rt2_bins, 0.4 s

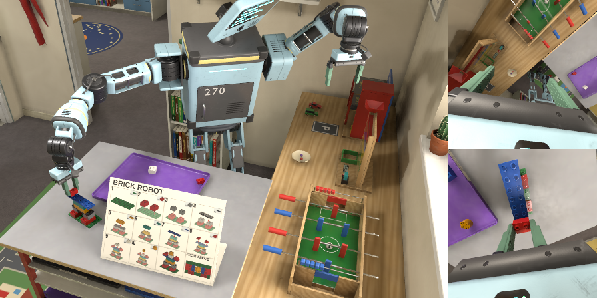R 424 -693 122, 0 0 -100, 66 -75 0, 30. L 473 353 512, 0 0 -100, 0 -100 0, 110. Base. Camera 1686 -427 1175, -78 21 -59, 24 97 3

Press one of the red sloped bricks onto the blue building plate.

0 128 127 123 130 129 123 255 128 128 128 128 128 128 0 128 128 128
